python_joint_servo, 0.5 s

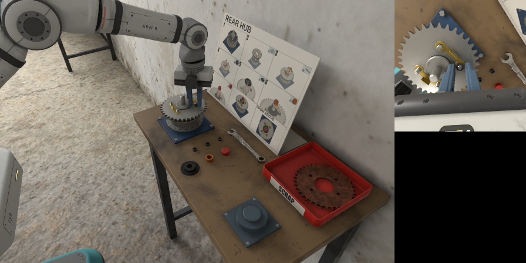R joints -9 50 63 0 67 -50, 738 108 96, 0 0 -100, 85 -52 0, 18. Torso joints 483. Base. Camera 498 -594 605, 25 72 -65, 93 -36 -4
arm.servo_j([-0.157, 0.876, 1.098, 0.003, 1.170, -0.870])
arm.gripper.move(0.018)
torso.move(0.483)
base.move(0.000, 0.000, 0.000)

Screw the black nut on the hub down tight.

arm.servo_j([-0.157, 0.892, 1.066, -0.002, 1.189, -2.049])
